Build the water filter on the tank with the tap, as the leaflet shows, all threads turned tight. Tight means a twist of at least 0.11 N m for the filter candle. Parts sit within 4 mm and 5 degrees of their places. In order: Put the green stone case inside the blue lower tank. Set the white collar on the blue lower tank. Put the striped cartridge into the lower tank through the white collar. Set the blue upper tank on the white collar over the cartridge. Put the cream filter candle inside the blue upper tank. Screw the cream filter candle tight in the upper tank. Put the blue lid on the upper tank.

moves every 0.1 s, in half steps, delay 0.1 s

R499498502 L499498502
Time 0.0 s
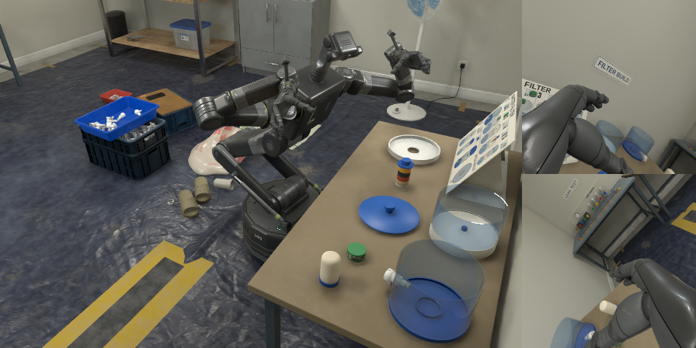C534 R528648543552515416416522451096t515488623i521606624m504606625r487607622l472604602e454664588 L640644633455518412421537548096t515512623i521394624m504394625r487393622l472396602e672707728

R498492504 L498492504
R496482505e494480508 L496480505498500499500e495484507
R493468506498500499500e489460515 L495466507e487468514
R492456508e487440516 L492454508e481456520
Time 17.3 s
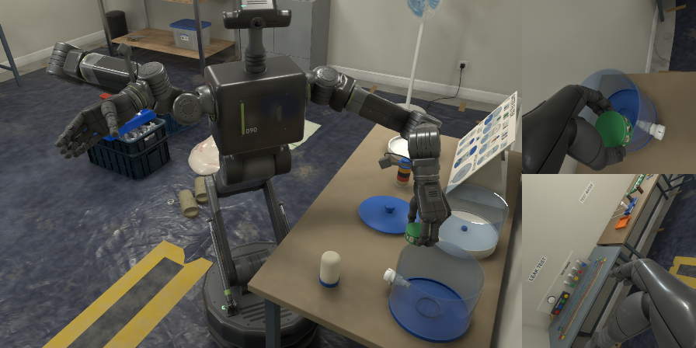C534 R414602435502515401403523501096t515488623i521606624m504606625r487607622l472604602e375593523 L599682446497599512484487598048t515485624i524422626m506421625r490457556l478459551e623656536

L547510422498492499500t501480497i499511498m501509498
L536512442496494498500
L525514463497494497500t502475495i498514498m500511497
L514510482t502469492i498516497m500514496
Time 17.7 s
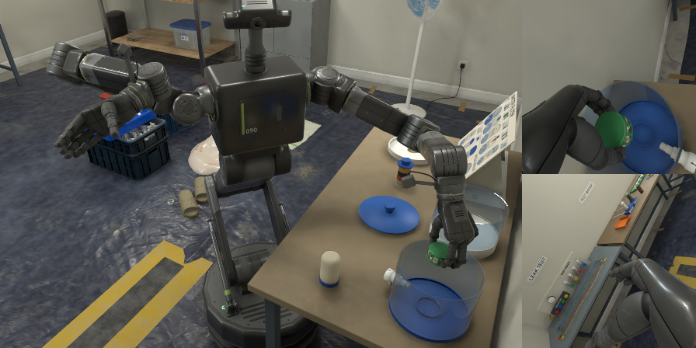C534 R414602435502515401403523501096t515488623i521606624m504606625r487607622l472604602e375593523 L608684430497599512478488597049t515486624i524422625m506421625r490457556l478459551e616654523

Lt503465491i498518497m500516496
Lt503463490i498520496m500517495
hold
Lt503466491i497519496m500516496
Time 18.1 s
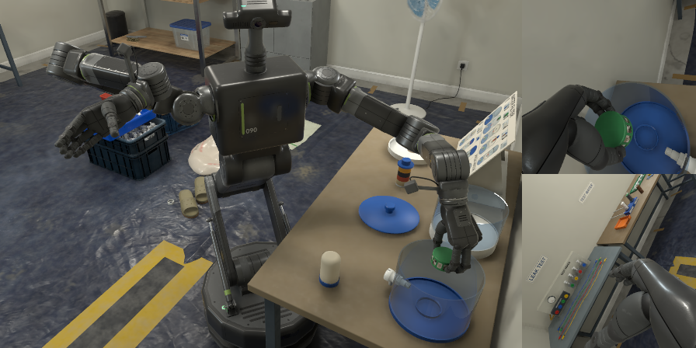C534 R414602435502515401403523501096t515488623i521606624m504606625r487607622l472604602e375593523 L609685429497599511478489597048t515485624i524422625m506421625r490457556l478459551e616654523

Lt503468492i498517497m500514496
Lt502471493i498516497m500513497
Lt502473494i498515497m500512497
L499496502t502474495i498514498
Lt502475495m500511497
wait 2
L501508503t502474494i498515497m500512497
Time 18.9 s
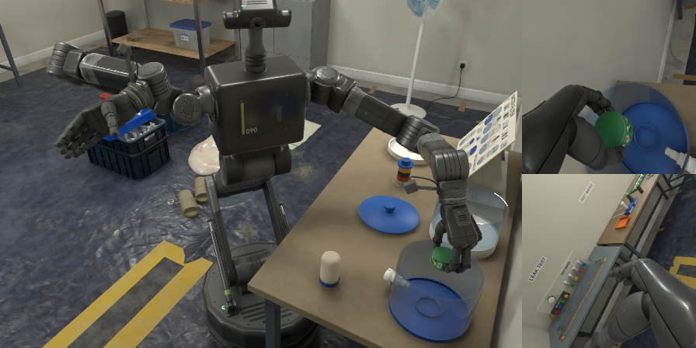C534 R414602435502515401403523501096t515488623i521606624m504606625r487607622l472604602e375593523 L609685429498599511477489597049t515485624i524421626m506421625r490457556l478459551e616654523

L500524504500502500500t503472494i498516497m500513497
L500550504t503470493i498517497m500514497
L499572502t503469493
L500594500e489546510
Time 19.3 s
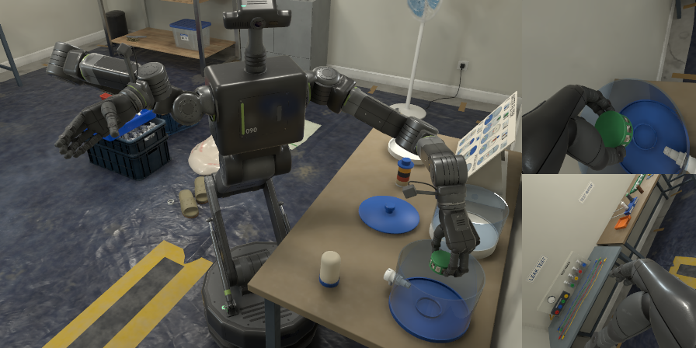C534 R414602435502515401403523501096t515488623i521606624m504606625r487607622l472604602e375593523 L609690430498599511478489597048t516485624i524422625m506421625r490457556l478459551e616656524

L500604500t502470493m500514496
L499608502
L499600502t502471493i498516497m500513496
L499580502
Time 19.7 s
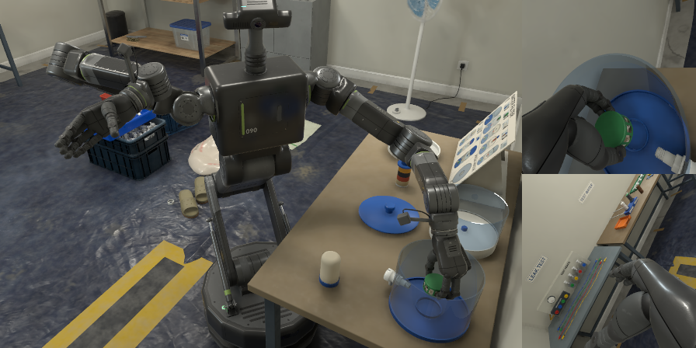C534 R414602435502515401403523501096t515488623i521606624m504606625r487607622l472604602e375594523 L609714430498599511478488597048t516485624i524422625m506421625r490457556l478459551e612667526

L501556503
L502534501
L500524500
L500514500
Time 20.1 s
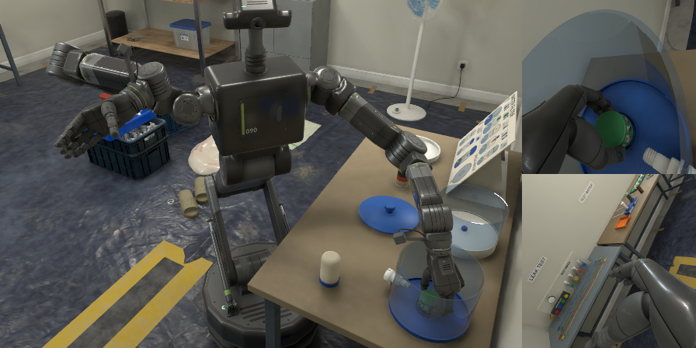C534 R414602435502515401403523501096t515488623i521606624m504606625r487607622l472604602e375594523 L609725430498599511478488597048t516485624i524422625m506421625r490457556l478459551e611670526

L499512502
L501508503
hold
Lt503468492i498517497m500514498
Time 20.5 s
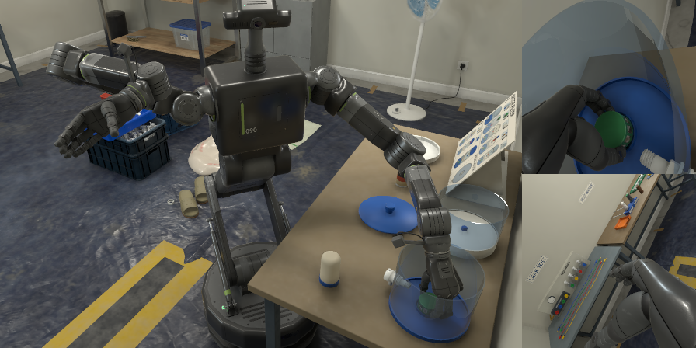C534 R414602435502515401403523501096t515488623i521606624m504606625r487607622l472604602e375594523 L609727429498599510478490597048t516485624i524422625m506422625r490457556l478459551e610671526

hold
hold
L501500503
L501494503t502469493m500513497
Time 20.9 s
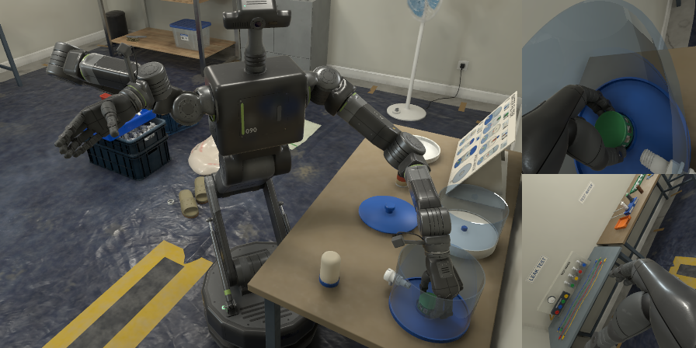C534 R414602435502515401403523501096t515488623i521606624m504606625r487607622l472604602e375594523 L609727429498599510478490597048t516486624i524422625m506422625r490457556l478459551e610671526

L501488503
L501484503t502472494i498516497m500512497
Lt502473494i498515497
L500492500t502474495i498514498m500511498
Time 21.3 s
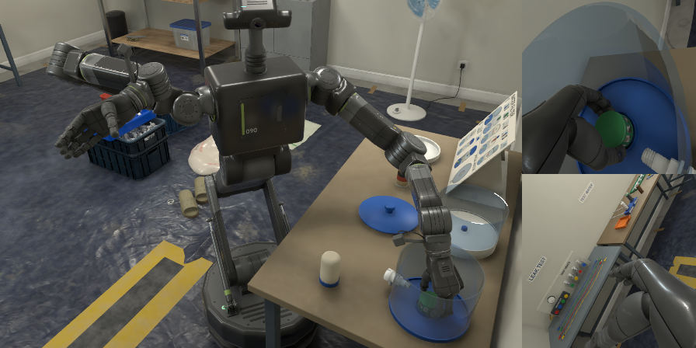C534 R414602435502515401403523501096t515488623i521606624m504606625r487607622l472604602e375594523 L609725430498599511478489597048t516485624i524422625m506422625r490457556l478459551e611670526

hold
L500496500t501475495
hold
Lm500511497
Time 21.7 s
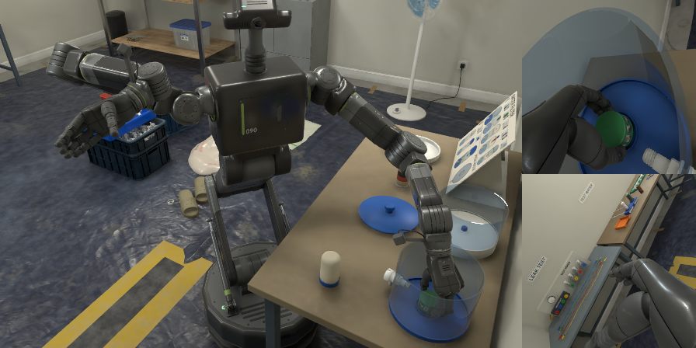C534 R414602435502515401403523501096t515488623i521606624m504606625r487607622l472604602e375594523 L609725430498599511478489597049t516485624i524421626m506421626r490457556l478459551e611670526

L501500503498500499500t502474495i498515498m500512497
L500504504496500498500t502473494i498516497m500513497
L500510504494500498500t502472494
L500510504
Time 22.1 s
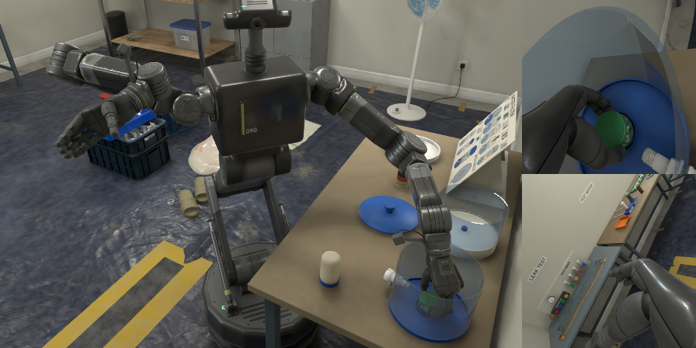C534 R414602435502515401403523501096t515488623i521606624m504606625r487607622l472604602e375594523 L609725430498599510478490597049t516485624i524421626m506421626r490457556l478459551e611670527

L501512503498500499500
L500508500
hold
L501506503500500500500
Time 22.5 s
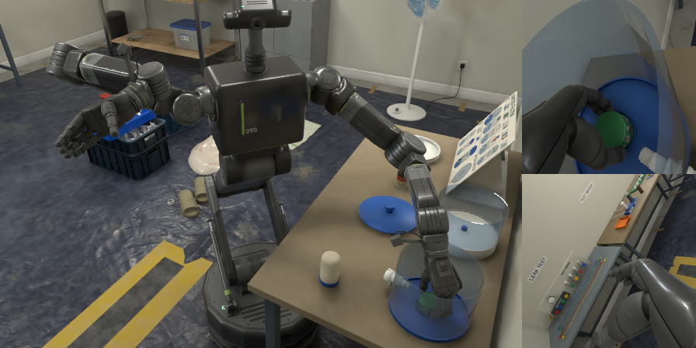C534 R414602435502515401403523501096t515488623i521606624m504606625r487607622l472604602e375594523 L609727430499600507478493597048t516486624i524422625m506422625r490457556l478459551e611671528

hold
hold
L501498503
L501492503
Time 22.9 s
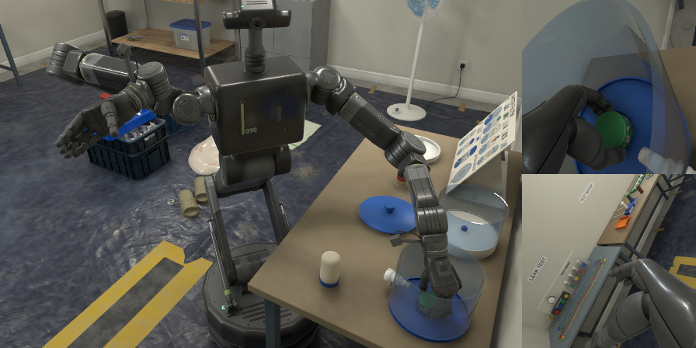C534 R414602435502515401403523501096t515488623i521606624m504606625r487607622l472604602e375594523 L609727430500600507478493597048t516486624i524422625m506422625r490457556l478459551e611671528

L501486503t502470493i498516497
L500482500
L500486500
Lt502471494
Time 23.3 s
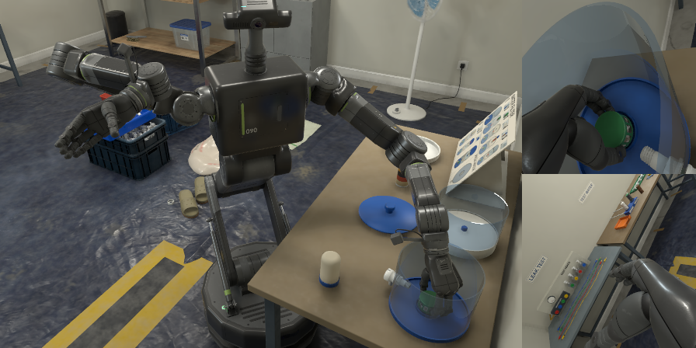C534 R414602435502515401403523501096t515488623i521606624m504606625r487607622l472604602e375594523 L609725430499600508478493597048t516485624i524422625m506422626r490457556l478459551e612671528

hold
hold
L500502500t501473494i498515497m500512497
L500506500
L499510502501498498500
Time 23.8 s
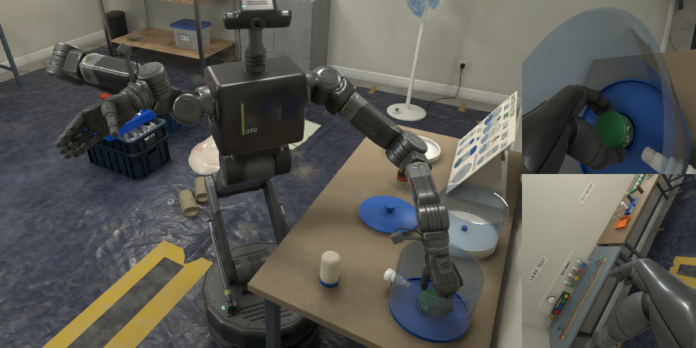C534 R414602435502515401403523501096t515488623i521606624m504606625r487607622l472604602e375594523 L609725430499600508478493597049t515485624i524422625m506422626r490457556l478459551e612671528

L499512502
L499510502
L502508501
Lt502472494
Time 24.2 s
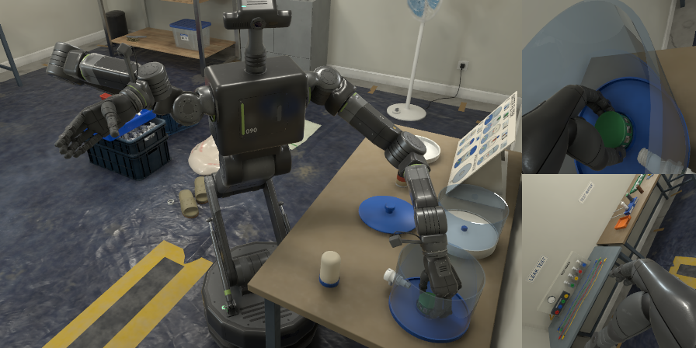C534 R414602435502515401403523501096t515488623i521606624m504606625r487607622l472604602e375594523 L609727430500600507477493597048t515486624i524422625m506422625r490457556l478459551e611671528

hold
L501506503t503470493i498516497
Lt503469493
Lt502469493
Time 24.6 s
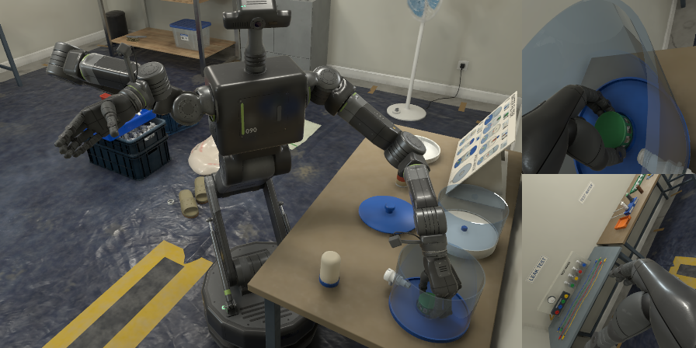C534 R414602435502515401403523501096t515488623i521606624m504606625r487607622l472604602e375594523 L609727430500600507477493597048t516486624i524422625m506422625r490457556l478459551e611671528

Lt501484498i499508499m500506499
Lt499500500i501500500m500501500
Lt500501500i500499500m500499500
Lt500501500i500498500m500498500
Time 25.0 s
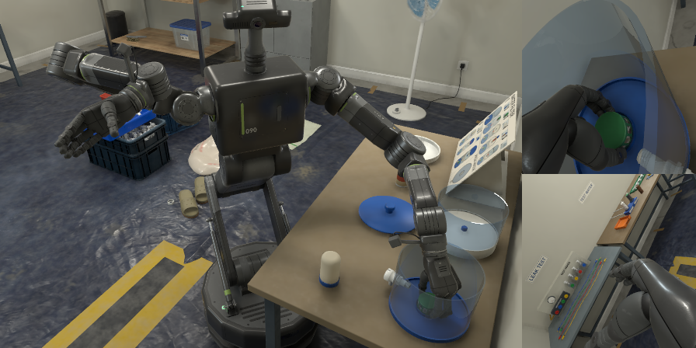C534 R414602435502515401403523501096t515488623i521606624m504606625r487607622l472604602e375594523 L608727430500600507477493597052t516489625i524421625m506422624r490457556l478459551e611671528

Lt500501500i499497500m500497501
Lt500501500i500496500m500496501
Lt500503500i500495500m500493501r500502503l500500502
Lt500501500m501492501r500503504l500501503
L501500503t500504500i500495500m501487501r500502506l501503504e496504500
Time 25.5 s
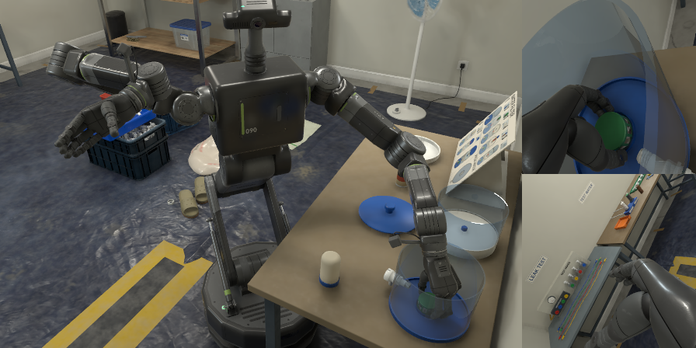C534 R414602435502515401403523501096t515488623i521606624m504606625r487607622l472604602e375594523 L608727430500600507477493597058t515491625i524416625m506420624r490459559l478459553e611671528

L501490503t500505500i500494500m501484501l501502505e498502499
L502468501l500500503
L502440501i500498500m500499500r500500502l500500503
L502414501m500505500r500500502
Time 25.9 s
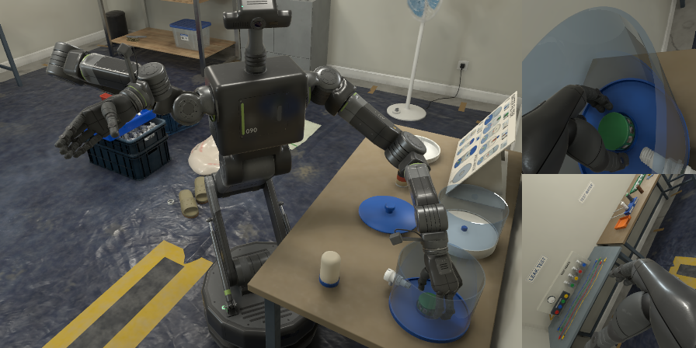C534 R414602435502515401403523501096t515488623i521606624m504606625r487607622l472604602e375594523 L609721430500600508477493597073t515496625i524411625m507405625r490460563l478461557e612670528

L499400502r500500502
L500388500r500500502l500500501
L502388501
L500394500
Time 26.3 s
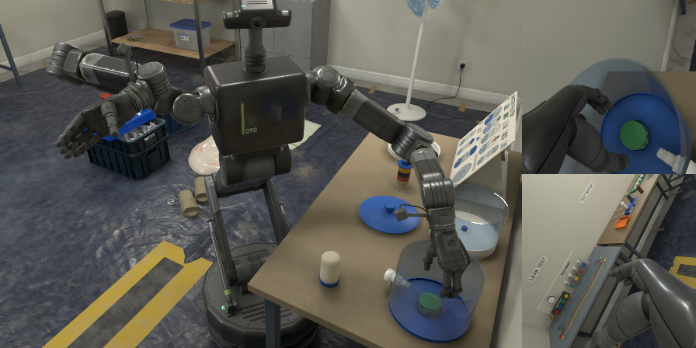C534 R414602435502515401403523501096t515488623i521606624m504606625r487607622l472604602e375593523 L609700430500600508477493597071t515496625i524411625m507410625r490460565l478461559e616661527

L499406502e504466486
L501428503e501476487
L502452501
L500474500
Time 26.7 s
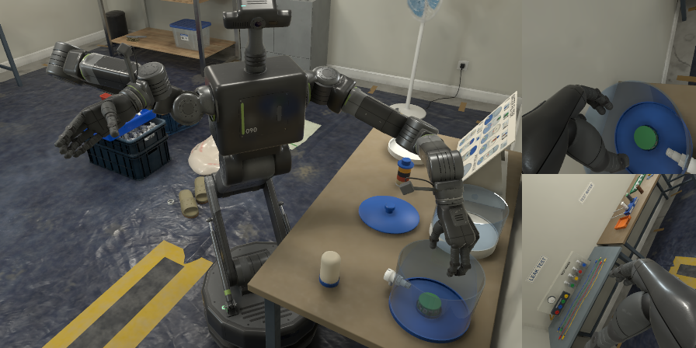C534 R414602435502515401403523501096t515488623i521606624m504606625r487607622l472604602e375594523 L609684430500600508477492597071t515496625i524411625m507410625r490460566l478461559e616655525

L500488500
hold
hold
hold
B499500505
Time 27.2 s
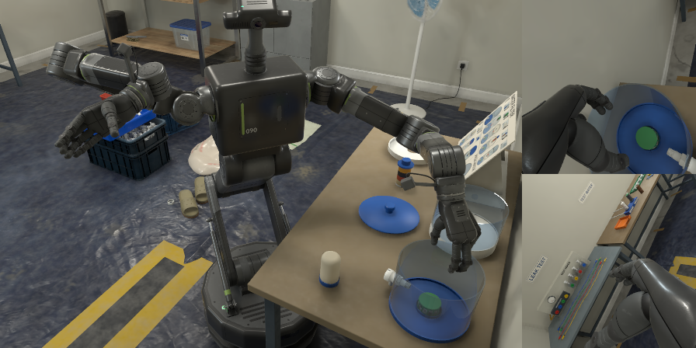C534 R414602435502515401403523501096t515488623i521606624m504606625r487607622l472604602e375594523 L609683430500600508477492597071t515496625i524411625m507410625r490460566l478461559e616654524

B498500513
B497499523
B496498531
B495498540
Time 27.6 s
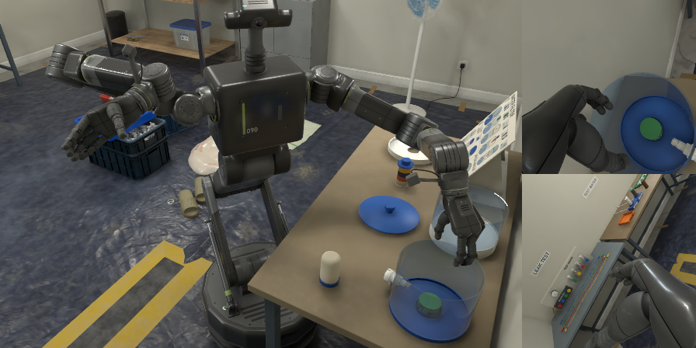C534 R422602431509515402403523495096t515488623i521606624m504606625r487607622l472604602e377594516 L616683438499600508471492595071t515496625i524411625m507410625r490460566l478461559e618654533

B495498548
B494498556
B493497562
B491497568
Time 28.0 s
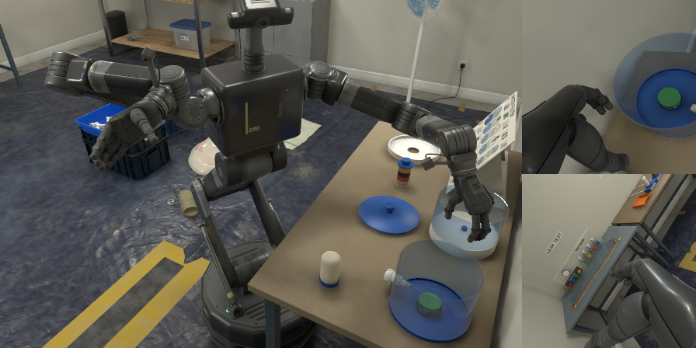C534 R442602423525515404405523479096t515488623i521606624m504606625r487607622l472604602e384594500 L633683462498600508456492589071t515496625i524411625m507410625r490460566l478461559e619654555

B491497572
B491497576
B491496578
B490496581
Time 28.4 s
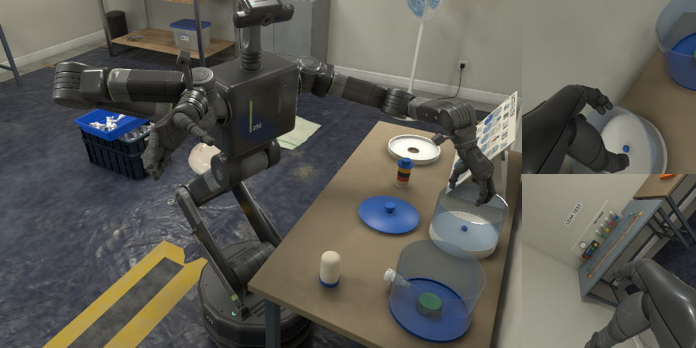C534 R468602418543515411411523461096t515488623i521606624m504606625r487607622l472604602e393593484 L647683494497600507439492579071t515496625i524411625m507410625r490460566l478461559e616654578

B490496580
B490496579
B491496579
B491497575
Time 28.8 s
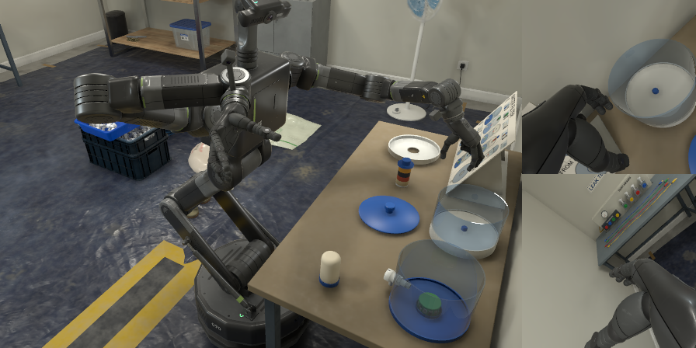C534 R504602419566515426425523438096t515488623i521606624m504606625r487607622l472604602e417593461 L656683541495600506420492559071t515496625i524411625m507410625r490460566l478461559e601654618

B491497572
B492497567
B493497561
B494497555
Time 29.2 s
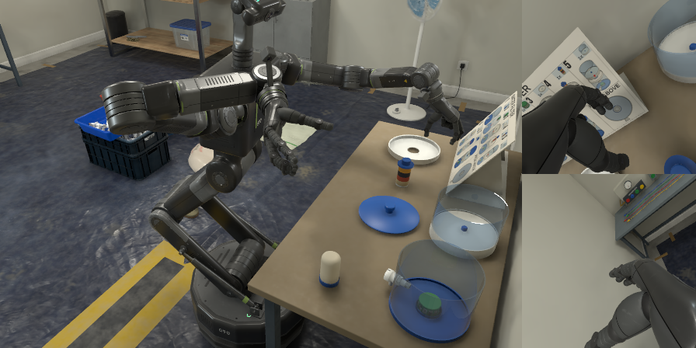C534 R531602427580515441439523424096t515488623i521606624m504606625r487607622l472604602e437593449 L654683578494600505409492541071t515496625i524411625m507410625r490460566l478461559e584655641

B494498546
B495499539
B496499531
B498499521
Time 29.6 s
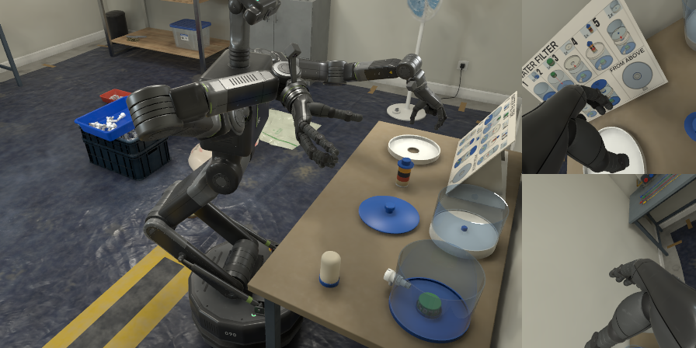C534 R545602434586515452449523417096t515488623i521606624m504606625r487607622l472604602e450593445 L649683599493600504405492530071t515496625i524411625m507410625r490460566l478461559e572655653

B499499512
hold
hold
hold
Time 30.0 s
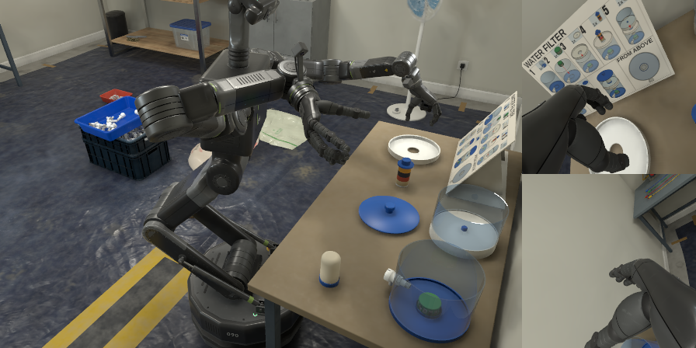C534 R548602435587515453451523416096t515488623i521606624m504606625r487607622l472604602e452593444 L648683602493600504404492528071t515496625i524411625m507410625r490460566l478461559e570655655

hold
L497506507500496500500t500502500i500498500m500498500
L495518515498492499500t500507500i500492500m500492500
L491536531499484497500t500513500i500490501m500487500
L487552545500476496500t500513499i500489500m500486500
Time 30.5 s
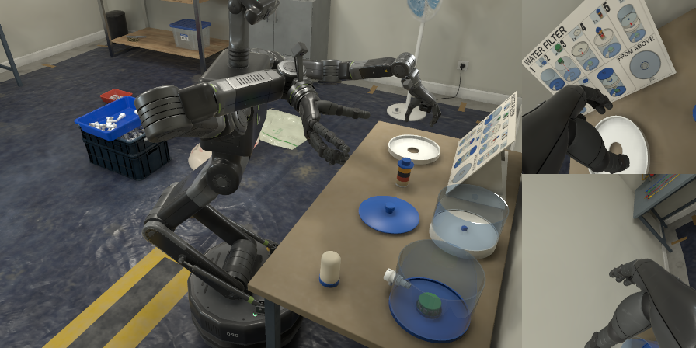C534 R548602435587515453451523416096t515488623i521606624m504606625r487607622l472604602e452594444 L648686604493600503403493524081t515501625i524405626m507405626r490460566l478461559e568656658

L484568556498470495500t500508498i500492498
L482578562497464497500
L482584566498462499500
L483582565499464502500
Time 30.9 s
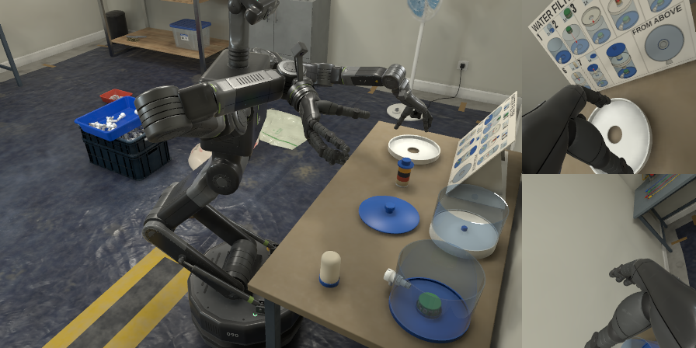C534 R548602435587515454451523416096t515488623i521606624m504606625r487607622l472604602e452594444 L645698614496600501400496505096t515511623i524398626m507394626r490460566l478461559e562661664

L485574561498466504500
L487562551498472504500
L491544535499480502500
L495526522499488502500
